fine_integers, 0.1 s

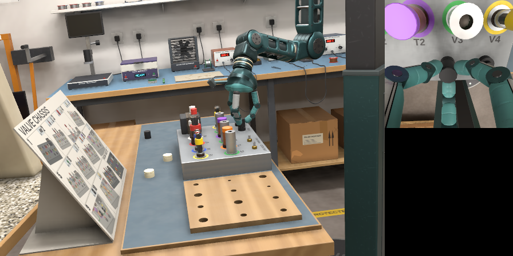R 186 323 97, 7 2 -100, 17 -99 0, 18, tips 0 -18 152, 14 8 152, -15 9 152. Base. Camera -509 1491 452, 59 -77 -26, -81 -58 -10
18594,32290,9728,-31194,-2591,-1172,1821,0,-1818,15246,1441,832,15215,-1506,869,15166,0,0,0

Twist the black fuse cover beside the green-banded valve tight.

18552,32326,9834,-31122,-536,-1235,2045,0,-1974,15251,1596,935,15219,-1663,973,15269,14,-1,2
